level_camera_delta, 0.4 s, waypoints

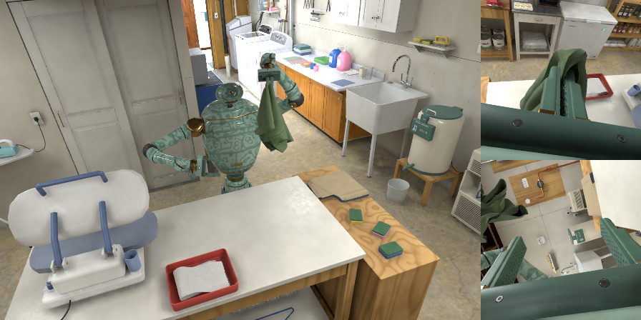R -190 895 1440, 98 19 0, -19 98 1, 90. L 108 465 1456, -2 34 -94, -100 0 2, 4. Base. Camera 1162, -4 51 86, 100 8 0

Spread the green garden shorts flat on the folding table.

R500500500 L500500501500500500496 B500500500
